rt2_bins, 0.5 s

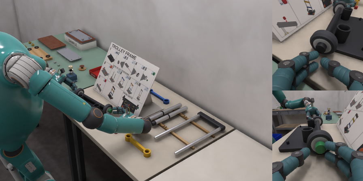R 430 -217 792, -10 98 -14, 100 10 0, 26, tips 0 -23 146, 12 21 147, -12 21 147. L 395 107 785, 38 -76 -52, -90 -45 -1, 2, tips 0 13 143, 12 -6 148, -12 -5 148. Base. Camera -416 -1443 1823, 54 66 -52, 77 -64 -1

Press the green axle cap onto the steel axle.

0 129 138 127 128 128 130 201 128 128 128 128 128 128 128 128 128 128 128 128 128 128 128 255 128 117 122 128 141 120 128 142 120 128 128 128
